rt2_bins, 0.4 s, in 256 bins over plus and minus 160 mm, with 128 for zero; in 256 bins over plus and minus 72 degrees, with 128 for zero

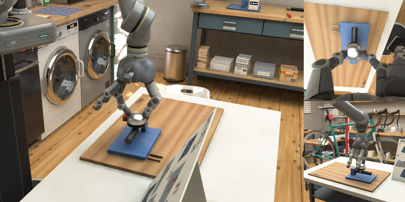R 620 68 987, 1 0 -100, -94 -33 -1, 38, tips 0 -33 176, 30 117 164, 0 28 177, -30 117 164. Camera 1243 -713 1478, -53 74 -42, 80 60 4

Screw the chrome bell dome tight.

0 128 128 129 128 128 70 217 128 128 128 128 128 128 128 128 128 128 128 128
